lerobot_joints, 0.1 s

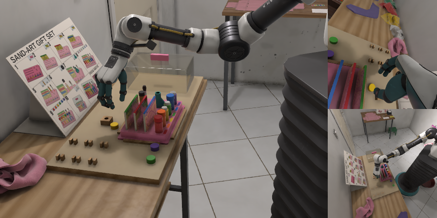R joints 29 31 77 53 -81 -42, 545 -382 960, 0 0 -100, 79 61 0, 37, tips 15 21 124, 24 72 126, 6 73 125, -10 40 66, -21 39 60. Torso joints 452. Base. Camera 664 750 1541, -20 -85 -48, -97 26 -5
{"j1.pos": 29.5, "j2.pos": 30.5, "j3.pos": 77.4, "j4.pos": 53.0, "j5.pos": -81.1, "j6.pos": -42.0, "grip.pos": 38, "thumb_x.pos": 14.8, "thumb_y.pos": 20.9, "thumb_z.pos": 124.4, "index_x.pos": 23.6, "index_y.pos": 72.4, "index_z.pos": 125.6, "middle_x.pos": 5.9, "middle_y.pos": 73.2, "middle_z.pos": 125.3, "ring_x.pos": -10.1, "ring_y.pos": 40.2, "ring_z.pos": 65.9, "little_x.pos": -21.1, "little_y.pos": 38.6, "little_z.pos": 59.8, "t1.pos": 452.5, "forward.pos": 0.0, "left.pos": 0.0, "turn_left.pos": 0.0}

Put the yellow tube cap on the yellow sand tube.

{"j1.pos": 34.3, "j2.pos": 28.6, "j3.pos": 64.6, "j4.pos": 52.8, "j5.pos": -77.8, "j6.pos": -52.3, "grip.pos": 39, "thumb_x.pos": 14.9, "thumb_y.pos": 20.4, "thumb_z.pos": 124.3, "index_x.pos": 23.6, "index_y.pos": 72.4, "index_z.pos": 125.5, "middle_x.pos": 5.9, "middle_y.pos": 73.2, "middle_z.pos": 125.3, "ring_x.pos": -10.2, "ring_y.pos": 40.1, "ring_z.pos": 66.0, "little_x.pos": -20.8, "little_y.pos": 38.7, "little_z.pos": 59.9, "t1.pos": 452.5, "forward.pos": -0.1, "left.pos": -0.1, "turn_left.pos": 0.0}
